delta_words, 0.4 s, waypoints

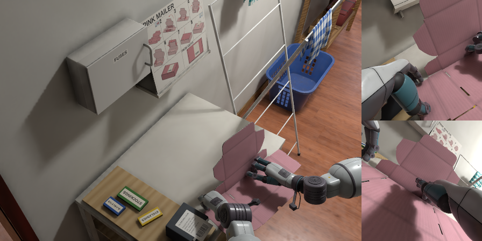R 347 1324 915, -33 87 37, -59 -50 63, 0, tips 84 118 98, 34 100 130, 7 104 137. L 143 1289 736, 9 99 13, 62 5 -78, 67, tips 21 -14 153, 30 -101 155, 5 -101 155. Base. Camera 2094, 0 73 69, 100 0 0

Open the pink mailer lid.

R left 39 down 1 away 36 ccw 11t500500500i499501501m500500500 L down 4 tipaway 0 close 3t501497500i500500500m500501500
